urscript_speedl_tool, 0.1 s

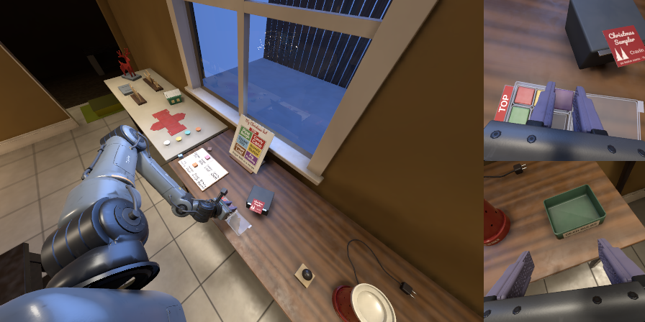R 387 703 -311, 61 71 35, 50 0 -86, 94. L -51 771 338, 48 76 42, 66 0 -75, 28. Base. Head 59 51. Camera 839, 0 77 64, 100 0 0

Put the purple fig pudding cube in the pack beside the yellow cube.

speedl(in_tool([0.000, 0.000, 0.000, 0.00, 0.00, 0.00]), a=5) # right
rq_move(0) # right
speedl(in_tool([-0.005, 0.005, 0.011, 0.00, 0.00, 0.00]), a=5) # left
rq_move(187) # left
set_base([0.000, 0.000, 0.00])
set_head([0.00, 0.00])
